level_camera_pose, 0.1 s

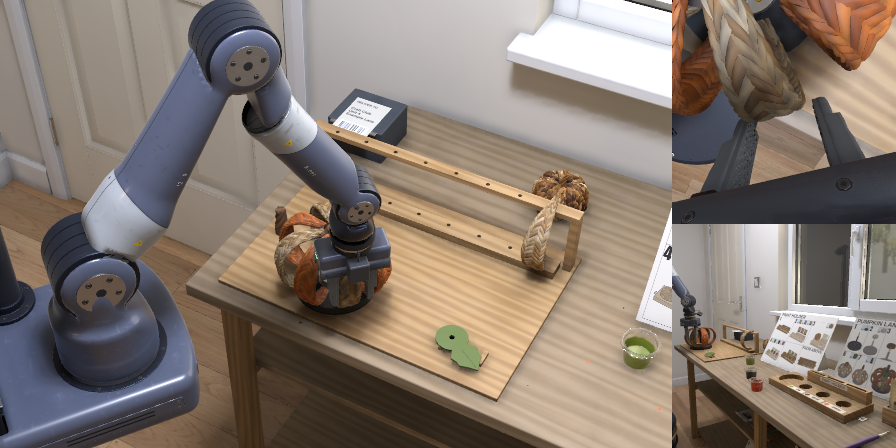R 1 1277 1216, -2 100 6, 97 0 25, 47. Base. Camera 2115, -1 68 73, 100 2 0
R500819554498600506597500525047 B500500500

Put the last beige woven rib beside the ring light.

R504817546498600507597500523047
